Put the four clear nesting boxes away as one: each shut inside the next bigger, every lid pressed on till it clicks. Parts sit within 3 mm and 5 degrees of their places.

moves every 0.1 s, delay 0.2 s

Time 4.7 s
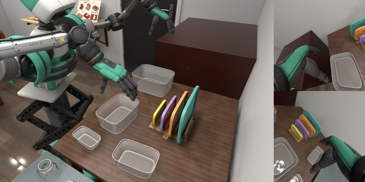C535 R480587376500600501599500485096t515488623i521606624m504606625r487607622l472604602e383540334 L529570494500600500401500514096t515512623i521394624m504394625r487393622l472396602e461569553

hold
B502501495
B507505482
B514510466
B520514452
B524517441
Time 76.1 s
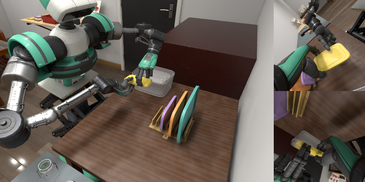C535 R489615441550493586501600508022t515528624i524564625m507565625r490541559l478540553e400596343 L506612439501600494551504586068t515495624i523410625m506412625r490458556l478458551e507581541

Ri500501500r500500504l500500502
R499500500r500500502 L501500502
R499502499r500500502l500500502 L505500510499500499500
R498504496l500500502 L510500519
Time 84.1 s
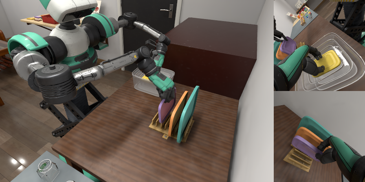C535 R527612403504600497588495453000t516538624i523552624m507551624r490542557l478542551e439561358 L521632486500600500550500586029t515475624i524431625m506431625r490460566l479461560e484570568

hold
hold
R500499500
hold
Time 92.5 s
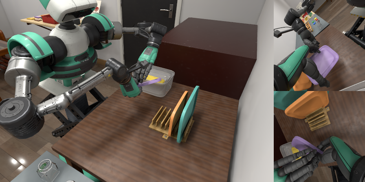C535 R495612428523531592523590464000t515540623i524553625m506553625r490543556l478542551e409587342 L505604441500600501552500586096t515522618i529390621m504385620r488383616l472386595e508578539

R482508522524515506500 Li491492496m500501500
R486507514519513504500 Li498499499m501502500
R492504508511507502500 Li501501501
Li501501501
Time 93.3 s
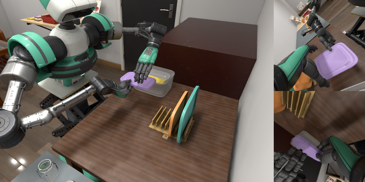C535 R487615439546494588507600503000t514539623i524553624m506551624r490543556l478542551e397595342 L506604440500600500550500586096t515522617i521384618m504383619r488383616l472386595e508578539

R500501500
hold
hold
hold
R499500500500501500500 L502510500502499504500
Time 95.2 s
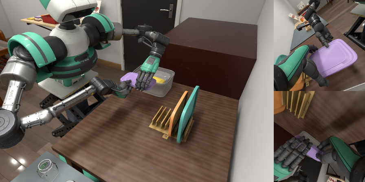C535 R487616438547494588507600503000t515539623i524553624m506551624r490543556l478542551e397595342 L506615441491599504550501587096t515518620i521390622m504389623r488388619l472391599e508582538

R500499500 Lt500496500i500502500
Lt500491502i500504501m500498499
Lt500490502i500506502m501502500
Li500507502
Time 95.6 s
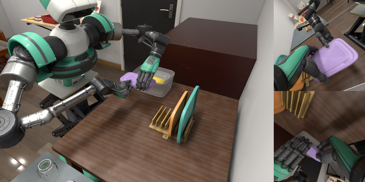C535 R487616439547494588507600503000t515539623i524553624m506551624r490543556l478542551e397595342 L506615441491599504550501587096t515515622i521391622m503392624r488396621l472398603e508582538

Lt501491502i500508503r500502501
Lm500502501
Lr500504501
Lr500503501
Rt500514495i498495498m500494497
Rt500505498i499498499m500498499
Rt500499500i500501500m500501500
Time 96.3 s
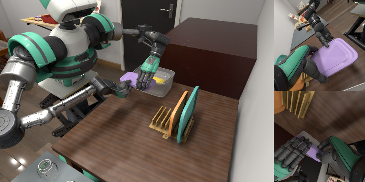C535 R487616438547494588507600503000t515539623i524553625m506551624r490543556l478542551e397594342 L506615441491599504550501587096t515513622i521391623m504392624r488396622l472398603e508582538

Rt500499500m500502500
Rt500499500i501502500m500502500
Rt500498500i501503500m500502500
Rt500494500i500506500m500508500r500499501l500499501
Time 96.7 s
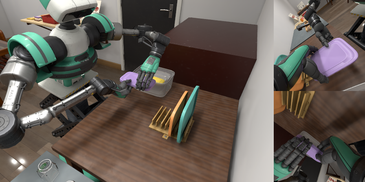C535 R487616438547494588507600503002t515537624i524555625m506553624r490543556l478542551e397594342 L506615441491599504550501587096t515513622i521391623m504392625r488396622l472398603e508582538

Rt500492501i500509501m500511501r500499502l500500503
Rr500498506l500499504
Rm500505501r500499504l501498506
Ri500502500r500499506
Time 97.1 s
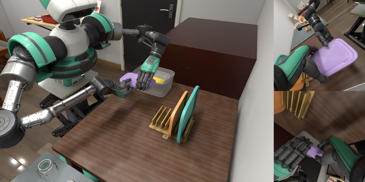C535 R487616439547494588507600503019t514529624i524563625m506563625r490542559l478542554e397594342 L506615441491599504550501587096t516513622i521391623m504392625r488396622l472398603e508582538

Rr500499505l500499502 Lt499493502i500509503r500501500
Rr500499503l500500502 L501499502
R499502499r500500502 L505499510499500499500
R498504496r500500501 L510500520499499498500
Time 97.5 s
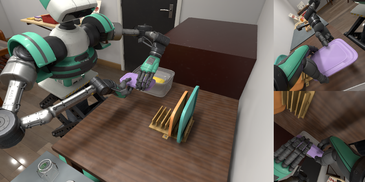C535 R487616439547494588507600503022t515528625i524565625m506565625r490540565l478540558e397595342 L506615441491599504550501587096t515515622i521392623m504393625r488396622l472398603e508582538

R493504488l501499501 L516500532498499497500
R490502480498499500500 L520501541498500496500
R498496476492496498500 L524501547498499495500
R510491476485492496500 L525501550498499495500
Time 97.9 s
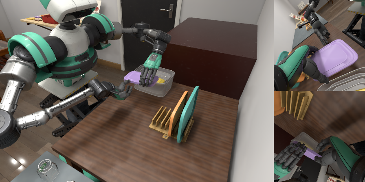C535 R485617434547495588507600502022t515528625i524565625m506565625r490540566l479539560e391593341 L513615454495600501549501587096t515514622i521392623m504393625r488396622l472398603e502580550

R523487479477488494500 L526501551498499496500
R530483483473486493500 L526503550498499495500
R533482485471486492500 L521509541497499494500
R533482485471486492500e545478506 L514514530496499492500i499508502r501502500
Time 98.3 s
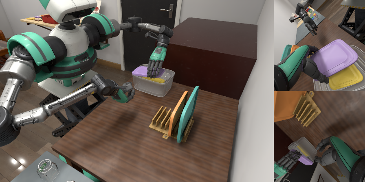C535 R492613424532519593517595474022t515528625i524565625m506565625r490540566l479539560e400588340 L524616475503600497547501588096t515514622i521392623m504393625r488396622l472398603e489573564

R533482485471486492500 L507517516497499492500
R532482486470486492500 L501515505498499494500
R532483486470486492500 L499509500498499497500
R532483487470486492500
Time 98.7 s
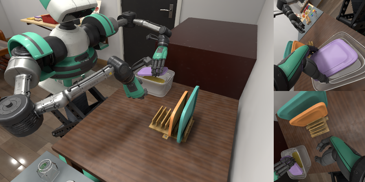C535 R505607418518554582537574443022t515528625i524565625m506565625r490540566l479539560e418579344 L528622483513599493546500589096t515514622i521392623m504393625r488396621l472398603e482568569

R532483488471486492500
R532484488471486492500
R531485488470486492500e523474518
R531486488470486491500e519475517 L500500500
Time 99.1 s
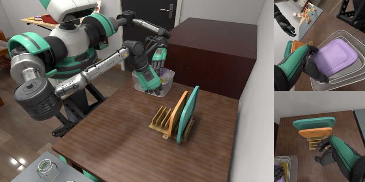C535 R519602411510583555558540429022t515528625i524565625m506565625r490540566l479539560e431569351 L528623483514599492546501589096t515514622i521392623m504393625r488396621l472398603e481568570

R530491489471486491500e516480516
R528498489472486492500
R527504490473487492500 Lt498493501i499508503m500502500r500503501
R524510491474488492500
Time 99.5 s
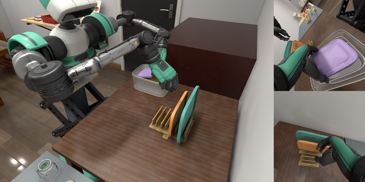C535 R532598404513597519575503434022t515528625i524565625m506565625r490540566l479539560e439560358 L528623483514599492546501589096t515514622i521392623m504393625r488396621l472398603e481568570

R521511492478489493500
R516510494483491494500
R509506497490495496500
hold
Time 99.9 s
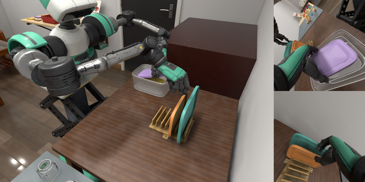C535 R541602400521597490584477451022t515528625i524565625m506565625r490540566l479539560e442560362 L528623483514599492546501589096t515513622i521391623m504392624r488396621l472398603e481568569

hold
hold
R502516504500499500500 L501499498503502501500
R504529508499499501500e507509506 L503499497505503502500
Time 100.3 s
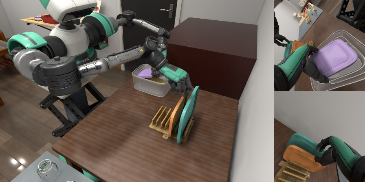C535 R542603399523597487584474453022t515528625i524565625m506565625r490540566l479539560e443560362 L528623483514599492546501589096t514513622i521391623m504392624r488396622l472398603e481568570

R504526506499499501500 L503499497504502502500
R502514502 Lt500494502i500509503
R500508501 L499499500
R499507501
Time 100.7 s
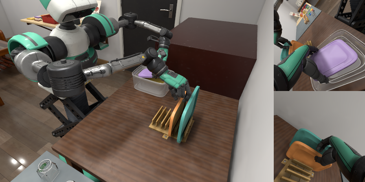C535 R543613401522597487585474454022t515528625i524565625m506565625r490540566l479539560e445563363 L529623482512599496548498588096t514515621i521392623m504393624r488397622l472398603e485570567

R499507500 Lt500490503m500502501r500501500l500501501
R500508500 Lt500488503i499508502m500503501l500502501
hold
R500501500
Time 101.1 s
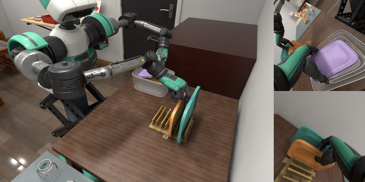C535 R543616402522597487585474454022t515528625i524565625m506565625r490540566l479539560e445565364 L529623482512599496548498588096t514515622i521393623m504394625r488397622l472399604e485570567

hold
hold
hold
Lt500491503i500510504m500504501r500502501l500498499
L500501499
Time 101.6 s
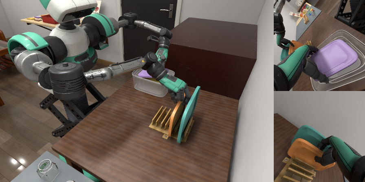C535 R543616402522597487585474454022t515528625i524565625m506565625r490540566l479539560e445565364 L529623482512599496548498588096t515514622i521392623m504394625r488397622l472402606e485570567

L499504499500501499500
L499505499t500488503i499507502m500502500r501500500
L499505500
L499505500
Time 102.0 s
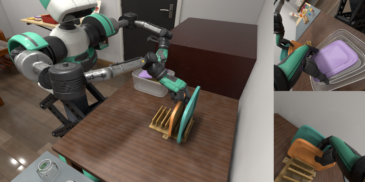C535 R543616402522597487585474454022t515528625i524565625m506565625r490540566l479539560e445565364 L528625482513599496549497587096t515516622i521393624m504395625r488398622l472401605e485571567

L500505500
L500504500
hold
hold
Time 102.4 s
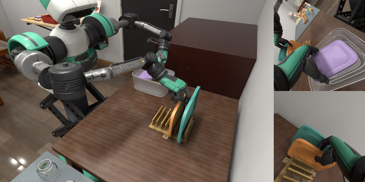C535 R543616402522597487585474454022t515528625i524565625m506565625r490540566l479539560e445565364 L528627482513599496549497587096t515515622i521393624m504395625r488397622l472401605e485571567

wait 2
Lt500492502i500506502r499500500
Lt500497501i500502501m500501500r499500500l500499500
Lt500501500i500499500m500499500r500499500
Li500499499m500499500r501499500
Lt500501500i500499499m500498500r501498500l500498499
Lt500501500i500497498m500497499r500497499l500498499
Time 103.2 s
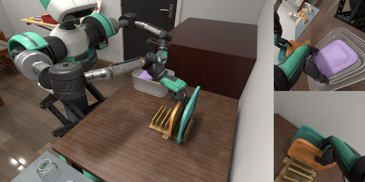C535 R543616402522597487585474454022t515528625i524565625m506565625r490540566l479539560e445565364 L528627482513599496549497587096t515517621i521393623m504393625r488396622l472400605e485571567

Lt500504498i500492495m500494497r500494498l500494496
Lt500506496i500487493m500492495r499491496l500489493
Lt500503497i500489494m500495497r499493496
Lt500500499i501494496
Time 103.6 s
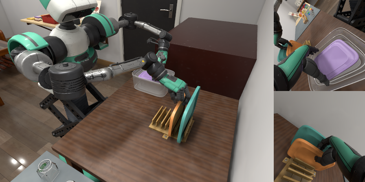C535 R543616402522597487585474454022t515528625i524565625m506565625r490540566l479539560e445565364 L528627482513599496549497587096t515522618i521387621m504386621r488388619l472391599e485571567

Li501497498r500498499
hold
Lt500500499i500497498
hold
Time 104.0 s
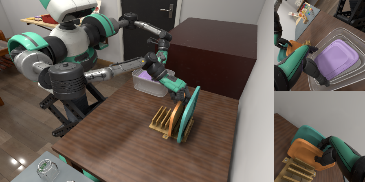C535 R543616402522597487585474454022t515528625i524565625m506565625r490540566l479539560e445565364 L528627482513599496549497587096t515521618i521387621m504385621r488385617l472389597e485571567

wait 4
Rt500506500i500495500m500495500 L496496503501501503500t500495503i500512504m500506503r500507504l500510507
L491492507502501506500t500490505i500517504m500512504r500512504l500514509
Rt500506500i500495500m500495500 L487494510503500508500t500489506i500514503m500512504r500513503l500513507
Rt500505500i500495500m500495500 L485498512503500508500t500490504i500509500m500511502r500511501l500509504
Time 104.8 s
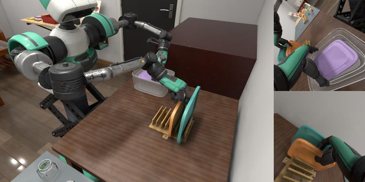C535 R543616402522597487585474454014t515532625i524562625m506561626r490540566l479539560e445565364 L527625483509600497550498587096t515516621i521399626m504391623r488391620l472398603e485570567

Rt500505500i500495500m500495500 L488503509502500506500t500491502i500509499m500510501r500511501l500507503
Rt500505500i500495500m500495500 L493506505t500488501i500509499m500512500r500513500l500509503
Rt500500499i499499500m500494500 Lt500490500i500510500m500512500r500512500l500510502
Rt501505498i499496499m500498499 L499501501t500491499i500505500m500512500r500512500
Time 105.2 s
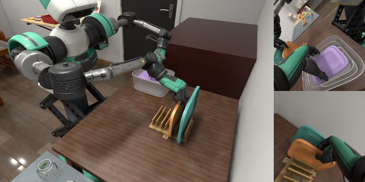C535 R543616402522597487585474454006t515536625i524558626m506556626r490540566l479539560e445565364 L522626487500600500550500587082t515504625i521412626m504404625r488405622l472408608e483569569

Rt502514495i498493497m500496497r500500498l500501498 Lt500491499i500505500m500510500r500505500l500504500
Rt502522492i498490496m500494495r500500497l500500497 Lt500490500m500505500r500505500l500502500
Rt502523491i498489495m499493495r500500497l501500497 L500500500t500499500m500501500
Ri498489496m499493496r500500497l501501497 Lt500492500i500506500m500503500
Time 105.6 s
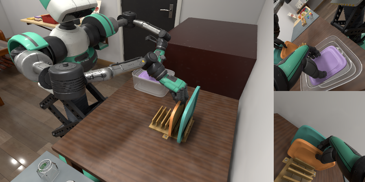C535 R543616402522597487585474454002t515538624i524556625m506552624r490540565l479539559e445565364 L521626487500600500550500587057t515492624i521419625m504418625r488417622l472417609e482569569

Rr500500497l501501498 Lt500497500i500501500m500502500
Rr500500497l500500498 Lt500492500i500503500m500503500
R499495500501500502500r500500497l500500498 Lt500501500i500497500m501500500
R497490501502500504500 Lt500501500
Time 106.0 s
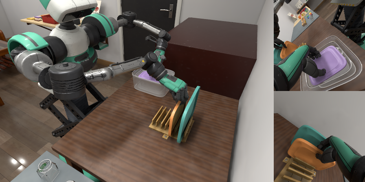C535 R543616402522597487585475454000t515539624i524556625m506552624r490540561l479540555e445565364 L521627487500600500550500587048t515485624i521423625m504421625r488420622l472418610e482569569

R496487503503500506500m500493497r500501497l500501498 L500502500m500499500
R495486503504499507500 L500505500
R494484503505499508500 L500505500
R494481503505500509500i498493497r499501499l500501499e500487503
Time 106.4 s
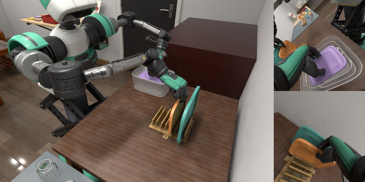C535 R541612403515598490587482453000t515539624i524554625m506552624r490541558l479541553e445563364 L521627487500600500550500587049t515485624i521421625m504421625r488420622l472418610e483569569

R496475503504500507500
R497471502503500505500
R498481501t502520492r500502499
R499493500
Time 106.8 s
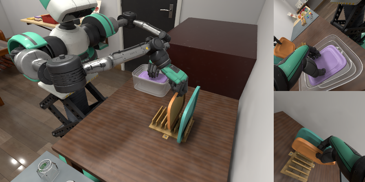C535 R539603404504600497588495452000t515540624i523553624m506552624r490542557l478542551e445558366 L521628487500600500550500587050t515485624i521421625m504421625r488420622l472418610e483569569

hold
hold
L509493496499500498500
L517489492498500496500
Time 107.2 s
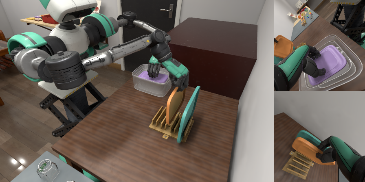C535 R539600404502600498588497452000t515540624i523553624m506552624r490543556l478542551e445557366 L521628487500600500550500587050t515485624i521421625m504421625r488420622l472418610e483569569

L513496493
R500500500 L504505498500500498500
L500507500
L499505501
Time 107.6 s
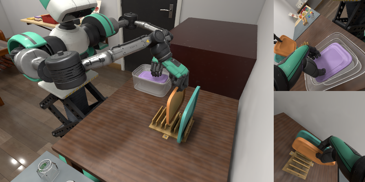C535 R539600404502600498588497452000t515540624i523553624m506552624r490543556l478542551e445557366 L526626485504600499550499587050t515485624i521421625m504421625r488420622l472418610e485571567

L500503500
L500501499500501500500
L500500495500503500500
L499499492500504500500
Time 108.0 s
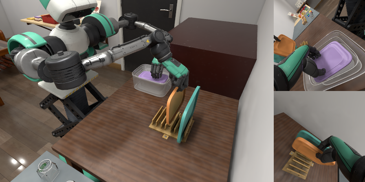C535 R539600404502600498588497452000t515540624i523553624m506552624r490543556l478542551e445557366 L526628485505600499550499587050t515485624i521421625m504421625r488420622l472418610e485571567

Rt501520492i499494498m499492496 L499499494500503500500
hold
L500494500
L500489500
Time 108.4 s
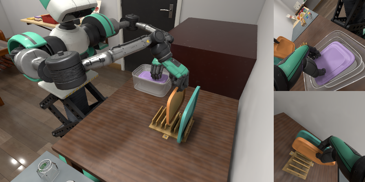C535 R539600404502600498588497452000t515540624i523554624m506552624r490543556l478542551e445557366 L526628483505600499554499584050t515485624i521421625m504421625r488420622l472418610e487573565

L499491500
hold
hold
hold
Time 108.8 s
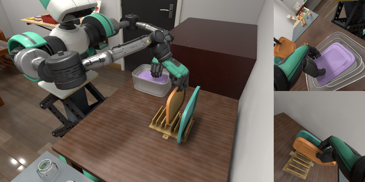C535 R539600404502600498588497452000t514540624i523554625m505552624r490543556l478542551e445557366 L526625483505600498554499584050t515485624i521421625m504421625r488420622l472418610e487572565

L504504505500498500500
L507508508500495499500
L505508506
L501505502
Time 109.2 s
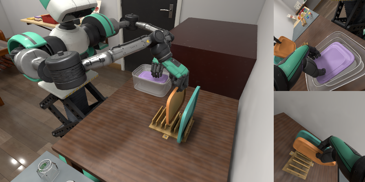C535 R539600404502600498588497452000t514540624i523554625m505552624r490543556l478542551e445557366 L528627484505600499551499586050t515485624i521421625m504421625r488420622l472418610e486572566

L500503500
L500501499
L500500495500503500500
Rt500520492i499494498 L499499492500505500500
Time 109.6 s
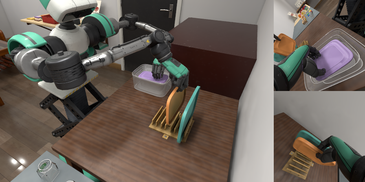C535 R539600404502600498588497452000t514540624i523554625m505552624r490543556l478542551e445557366 L528629485505600499550498587050t515485624i521421625m504421625r488420622l472418610e486572566

L500499494500504500500
L500498497
L500494500
L499490501
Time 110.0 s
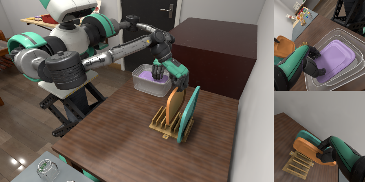C535 R539600404502600498588497452000t514540624i523554625m505552624r490543556l478542551e445557366 L528629482505600498554499584050t515485624i521421625m504421625r488420622l472418610e488574564

L500492501
L500497500
hold
hold
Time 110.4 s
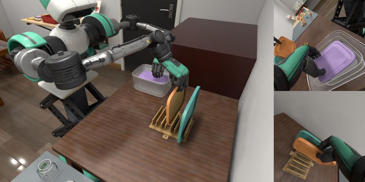C535 R539600404502600498588497452000t514540624i523554625m505552624r490543556l478542551e445557366 L528626483505600498554498584050t515485624i521421625m504421625r488420622l472418610e488573565

L488499506501497502500
L477500512501495504500
L482504510501496503500
L493507504
L500508500500500501500
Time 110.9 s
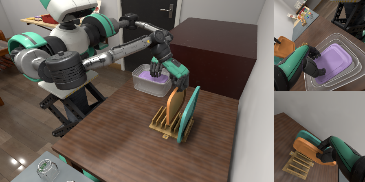C535 R539600404502600498588497452000t514540624i523554625m505552624r490543556l478542551e445557366 L522626486502600500551499586050t515485624i521421625m504421625r488420622l472418610e483569568

L501506499
hold
L499500500
L498499497500502500500
